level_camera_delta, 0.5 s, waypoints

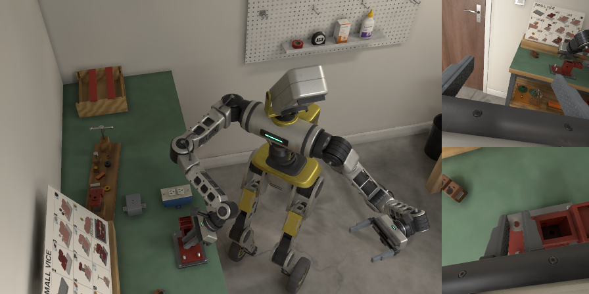R -118 1400 895, -69 71 -15, -22 0 97, 18. L 458 1246 793, -93 7 -37, -37 4 93, 110. Base. Camera 1497, 0 71 70, 100 0 0

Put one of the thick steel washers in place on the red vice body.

R510538490499497500482 L499500499500500500500 B500500500
